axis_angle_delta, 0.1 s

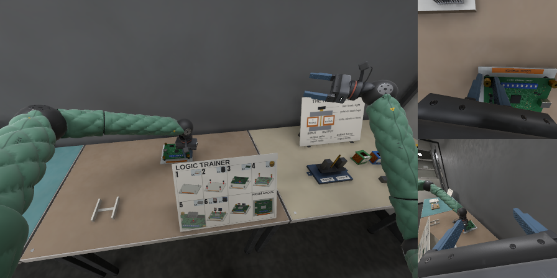R 793 -370 476, 46 89 -7, 87 -43 23, 110. L 796 146 39, 0 -1 -100, 8 100 -1, 24. Base. Camera 149 1 765, 74 3 -68, 4 -100 0

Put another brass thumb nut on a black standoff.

right position: 0.0 0.0 0.0; rotation: -0.56 -0.81 -0.19 0.1
left position: 0.0 0.0 0.1; rotation: 0.00 0.00 1.00 15.5; gripper: 3.0
base: 0.0 0.0 0.0
